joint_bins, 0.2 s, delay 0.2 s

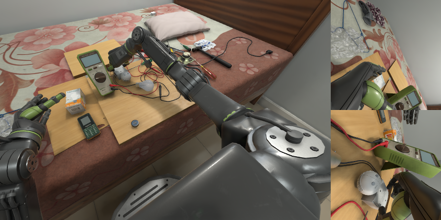R joints 68 17 -32 46 72 -69 -99, 717 -160 572, 62 2 -79, -5 100 -2, 29, tips 15 16 113, 15 77 113, 6 43 73, -10 40 65, -22 39 59. L joints 17 15 -17 131 4 -65 123, 527 108 673, 67 -74 0, -70 -63 34, 96, tips 15 12 123, 21 -106 124, 4 -106 125, -13 -107 122, -28 -104 102. Torso joints 16. Camera 85 -41 979, 52 -33 -79, -54 -84 0

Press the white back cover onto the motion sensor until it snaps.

127 128 128 129 128 128 129 97 128 128 128 128 128 128 128 128 128 128 128 128 128 128 128 128 128 128 128 128 128 128 255 128 128 128 128 128 128 128 128 128 128 128 128 128 128 128 128
